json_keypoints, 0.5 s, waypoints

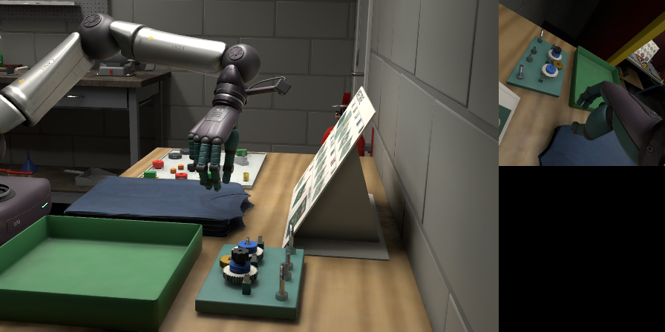R 560 -28 122, 1 0 -100, -34 -94 0, 35, tips 15 22 124, 24 72 126, 6 72 125, -10 40 66, -21 39 60. Base. Camera 735 -1097 412, -11 97 -24, 99 12 2
{"arm": {"points": [559.1, -27.3, 241.7, 569.0, -2.3, 121.7, 550.5, -53.6, 121.8], "thumb": [14.6, 22.2, 124.4], "index": [23.7, 71.7, 125.6], "middle": [6.1, 71.8, 125.5], "ring": [-9.6, 40.2, 65.5], "little": [-21.4, 38.7, 59.6]}, "base": [0.0, 0.0, 0.000]}

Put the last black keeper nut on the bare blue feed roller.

{"arm": {"points": [491.3, 187.4, 228.8, 489.6, 215.3, 108.9, 493.0, 160.2, 108.8], "thumb": [14.6, 22.1, 124.6], "index": [23.7, 72.1, 125.5], "middle": [6.0, 71.8, 125.4], "ring": [-9.7, 40.2, 65.4], "little": [-21.1, 39.0, 60.0]}, "base": [0.0, -0.1, 0.000]}
